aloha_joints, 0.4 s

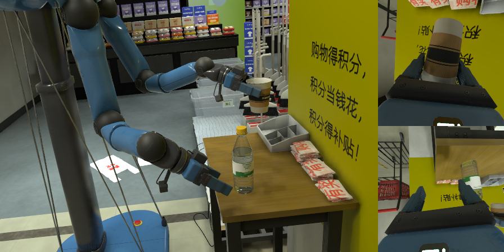R joints 61 9 92 48 -83 -73, 451 -549 113, 77 14 -63, -21 98 -5, 82. L joints -40 27 83 -14 -42 15, 649 -218 272, 81 -47 -34, 50 87 0, 78. Torso joints 665. Camera 359 -1382 596, 2 94 -35, 99 -6 -9
[-0.702, 0.471, 1.455, -0.252, -0.725, 0.255, 0.82, 1.069, 0.164, 1.604, 0.839, -1.447, -1.275, 0.87, 0.665]

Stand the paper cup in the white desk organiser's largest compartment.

[-0.589, 0.420, 1.393, -0.397, -0.638, 0.410, 0.82, 1.038, 0.026, 1.721, 1.003, -1.368, -1.287, 0.87, 0.665]
